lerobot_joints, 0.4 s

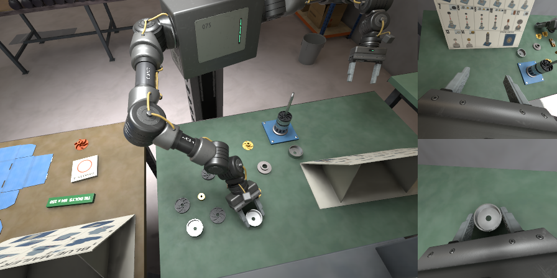R joints 85 23 -119 84 -27 -35 -49, 707 -158 20, 69 13 -71, 18 -98 0, 58. L joints 120 96 -113 120 -54 8 -96, 460 464 215, 58 -41 -71, -57 -82 0, 76. Torso joints 674. Base. Camera 845 -352 790, -55 20 -81, 41 91 -5
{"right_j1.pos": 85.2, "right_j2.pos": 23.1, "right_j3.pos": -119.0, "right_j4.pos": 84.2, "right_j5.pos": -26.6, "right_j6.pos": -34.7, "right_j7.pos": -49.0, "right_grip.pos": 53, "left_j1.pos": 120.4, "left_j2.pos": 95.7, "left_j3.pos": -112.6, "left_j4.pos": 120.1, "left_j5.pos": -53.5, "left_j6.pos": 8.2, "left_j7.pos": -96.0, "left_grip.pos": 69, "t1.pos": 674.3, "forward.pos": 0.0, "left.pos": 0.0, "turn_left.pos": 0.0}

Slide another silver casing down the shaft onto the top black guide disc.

{"right_j1.pos": 92.1, "right_j2.pos": 26.4, "right_j3.pos": -117.1, "right_j4.pos": 94.1, "right_j5.pos": -30.1, "right_j6.pos": -31.4, "right_j7.pos": -51.8, "right_grip.pos": 44, "left_j1.pos": 120.4, "left_j2.pos": 95.7, "left_j3.pos": -112.6, "left_j4.pos": 120.1, "left_j5.pos": -53.5, "left_j6.pos": 8.2, "left_j7.pos": -96.1, "left_grip.pos": 69, "t1.pos": 674.3, "forward.pos": -0.1, "left.pos": 0.0, "turn_left.pos": 0.0}
